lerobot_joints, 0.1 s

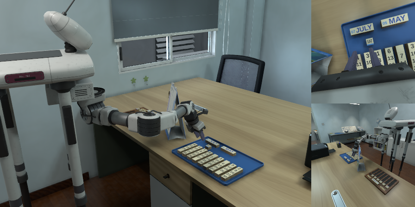R joints 65 94 -96 109 -103 61 35, 804 -70 829, 43 10 -90, 23 -97 0, 35. Torso joints 568. Base. Camera 64 -1351 1558, 33 88 -34, 93 -36 -3
{"j1.pos": 65.3, "j2.pos": 94.1, "j3.pos": -95.8, "j4.pos": 108.8, "j5.pos": -102.8, "j6.pos": 60.7, "j7.pos": 34.6, "grip.pos": 32, "t1.pos": 568.3, "forward.pos": 0.0, "left.pos": 0.0, "turn_left.pos": 0.0}

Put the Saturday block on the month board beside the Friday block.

{"j1.pos": 62.7, "j2.pos": 92.2, "j3.pos": -96.7, "j4.pos": 101.4, "j5.pos": -102.7, "j6.pos": 58.4, "j7.pos": 29.9, "grip.pos": 32, "t1.pos": 568.3, "forward.pos": 0.0, "left.pos": 0.1, "turn_left.pos": 0.0}
